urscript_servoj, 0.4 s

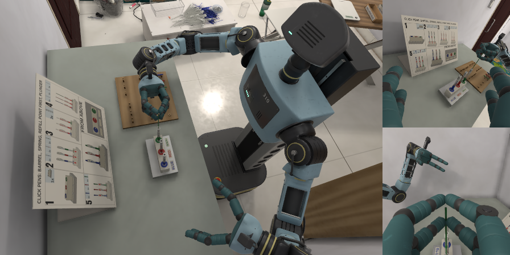R joints 52 38 -42 100 -50 52 -147, 487 6 256, 0 100 -1, 100 0 0, 0, tips 18 -8 131, 19 6 131, -19 7 131, -19 -8 131. L joints 21 45 37 117 -77 93 -91, 434 321 306, 61 -73 -30, -66 -68 32, 112, tips 19 66 131, 19 -66 131, -19 -66 131, -19 66 131. Torso joints 538. Base. Camera 556 362 875, -23 -41 -88, -96 27 12
servoj([0.9128, 0.6604, -0.7255, 1.7442, -0.8686, 0.9066, -2.5651]) # right
rq_move(255) # right
set_thumb([0.018, -0.008, 0.131]) # right
set_index([0.019, 0.006, 0.131]) # right
set_middle([-0.019, 0.007, 0.131]) # right
set_ring([-0.019, -0.008, 0.131]) # right
servoj([0.3623, 0.7877, 0.6443, 2.0453, -1.3504, 1.6252, -1.5946]) # left
rq_move(0) # left
set_thumb([0.019, 0.066, 0.131]) # left
set_index([0.019, -0.066, 0.131]) # left
set_middle([-0.019, -0.066, 0.131]) # left
set_ring([-0.019, 0.066, 0.131]) # left
set_torso([0.538])
set_base([0.000, 0.000, 0.0000])

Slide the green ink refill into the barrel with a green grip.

servoj([0.8301, 0.6525, -0.7249, 1.7309, -0.8720, 0.9125, -2.6522]) # right
rq_move(254) # right
set_thumb([0.018, -0.005, 0.131]) # right
set_index([0.019, 0.002, 0.129]) # right
set_middle([-0.019, 0.002, 0.129]) # right
set_ring([-0.019, -0.004, 0.129]) # right
set_base([0.000, 0.000, 0.0002])
